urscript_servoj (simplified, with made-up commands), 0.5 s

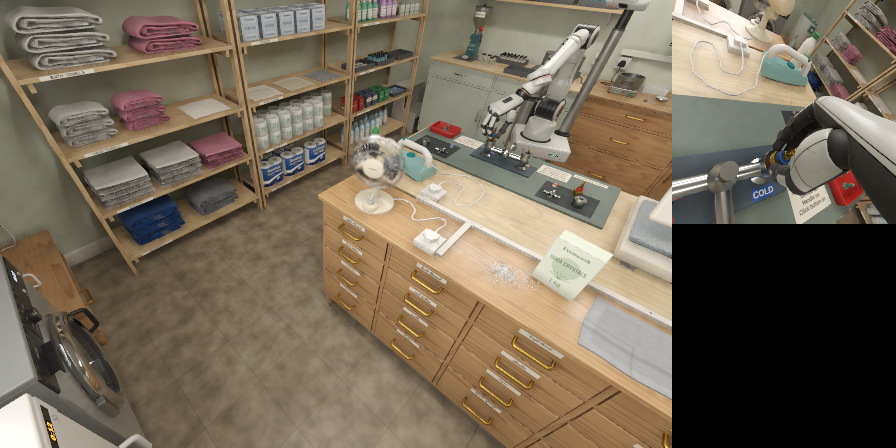R joints 24 -5 119 -44 45 45, 514 -268 992, 1 1 -100, 50 -86 0, 23, tips 23 44 176, 34 86 178, 9 90 178, -14 61 80, -31 60 72. Torso joints 436. Base. Camera 2166 -427 1662, -69 -29 -66, -40 92 2
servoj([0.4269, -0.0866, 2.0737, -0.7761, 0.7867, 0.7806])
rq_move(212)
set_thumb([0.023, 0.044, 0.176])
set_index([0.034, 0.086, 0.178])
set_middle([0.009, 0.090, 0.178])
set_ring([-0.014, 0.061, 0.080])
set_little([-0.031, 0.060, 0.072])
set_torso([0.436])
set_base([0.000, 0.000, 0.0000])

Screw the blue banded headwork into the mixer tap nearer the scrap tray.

servoj([0.2805, 0.1755, 1.7794, -1.1301, 1.5482, 1.4085])
rq_move(240)
set_thumb([0.023, 0.063, 0.170])
set_index([0.032, 0.075, 0.174])
set_middle([0.008, 0.079, 0.173])
set_ring([-0.014, 0.062, 0.079])
set_little([-0.030, 0.059, 0.073])
set_base([0.000, 0.000, -0.0002])
